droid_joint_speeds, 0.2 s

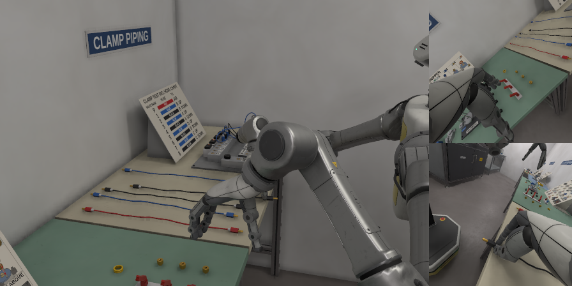R joints 52 29 -38 86 -90 89 135, 520 -10 877, -16 -3 -99, -19 98 0, 0, tips 17 41 133, 18 60 135, 7 47 76, -11 45 67. L joints -12 70 48 135 81 -97 27, 403 529 1052, 0 0 -100, -100 0 0, 104, tips 9 10 133, 25 -112 135, 7 -113 135, -11 -113 131. Torso joints 649. Base. Camera 120 1146 1469, 43 -85 -32, -89 -45 -1

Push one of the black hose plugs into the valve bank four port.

[-0.06, 0.05, 0.00, 0.17, -0.01, -0.02, 0.13, 1.00, 0.000, 0.000, 0.000, -0.001, -0.006, 0.000, 0.000, 0.000, -0.007, 0.000, 0.000, -0.005, 0.00, 0.00, 0.00, 0.00, 0.00, 0.00, 0.00, 0.00, 0.000, 0.000, 0.000, 0.000, 0.000, 0.000, 0.000, 0.000, 0.000, 0.000, 0.000, 0.000, 0.001, 0.000, 0.000, 0.00]
